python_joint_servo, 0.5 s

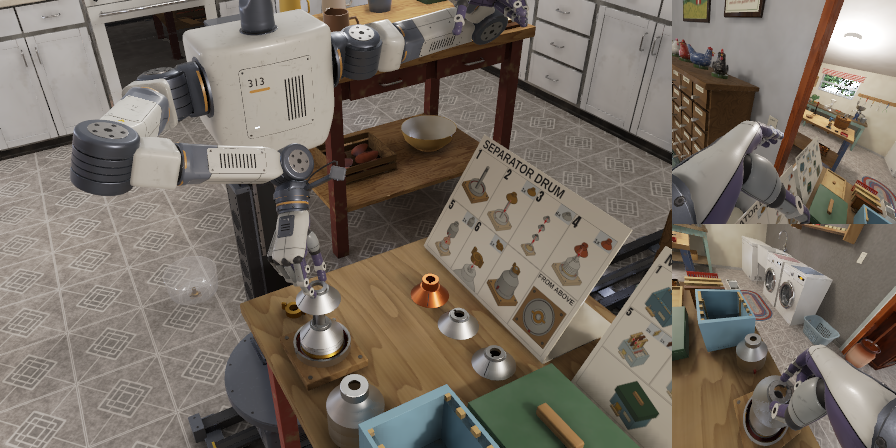R joints 100 30 -113 126 -130 92 -25, 498 -97 185, 27 24 -93, 68 -73 1, 19, tips 15 23 124, 15 69 125, 6 44 67, -10 41 60, -21 40 55. L joints 72 91 -11 144 73 -92 116, 390 330 556, 78 -35 -53, -53 -81 -24, 96, tips 15 12 123, 21 -106 124, 4 -106 125, -13 -107 122, -28 -104 102. Torso joints 763. Camera 1282 -403 913, -74 33 -58, 44 90 -5
right.servo_j([1.749, 0.519, -1.973, 2.203, -2.275, 1.613, -0.429])
right.gripper.move(0.019)
right.move_thumb(0.015, 0.023, 0.124)
right.move_index(0.015, 0.069, 0.125)
right.move_middle(0.006, 0.044, 0.067)
right.move_ring(-0.010, 0.041, 0.060)
right.move_little(-0.021, 0.040, 0.055)
left.servo_j([1.250, 1.581, -0.184, 2.506, 1.276, -1.608, 2.028])
left.gripper.move(0.096)
left.move_thumb(0.015, 0.012, 0.123)
left.move_index(0.021, -0.106, 0.124)
left.move_middle(0.004, -0.106, 0.125)
left.move_ring(-0.013, -0.107, 0.122)
left.move_little(-0.028, -0.104, 0.102)
torso.move(0.763)

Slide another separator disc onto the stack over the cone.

right.servo_j([1.735, 0.512, -1.984, 2.199, -2.296, 1.618, -0.408])
right.gripper.move(0.004)
right.move_thumb(0.015, 0.027, 0.123)
right.move_index(0.015, 0.064, 0.124)
left.servo_j([1.250, 1.580, -0.183, 2.507, 1.275, -1.609, 2.028])
